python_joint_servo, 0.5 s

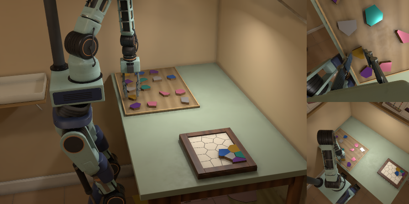R joints -36 33 5 141 -22 6 -21, 252 193 46, 0 0 -100, 99 -11 0, 47. Torso joints 414. Base. Camera 39 -1551 907, 16 87 -47, 98 -20 -3
arm.servo_j([-0.637, 0.579, 0.079, 2.464, -0.390, 0.110, -0.367])
arm.gripper.move(0.047)
torso.move(0.414)
base.move(0.000, 0.000, 0.000)

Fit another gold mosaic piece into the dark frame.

arm.servo_j([-0.659, 0.610, 0.056, 2.455, -0.394, 0.083, -0.360])
